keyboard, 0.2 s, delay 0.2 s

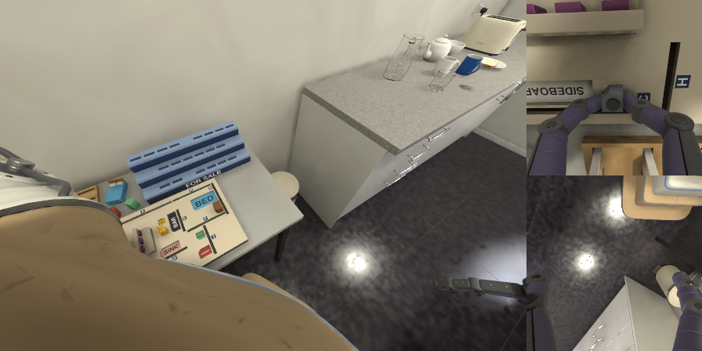R 392 384 14, 0 100 0, -88 0 48, 126, tips 0 -74 146, 0 74 147. L -471 631 140, 0 100 3, 53 2 -85, 15, tips 0 14 144, 0 -17 146. Base. Head 29 52. Camera 664, 0 79 62, 100 0 0

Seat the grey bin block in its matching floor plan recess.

R> a1 L> r7 x15
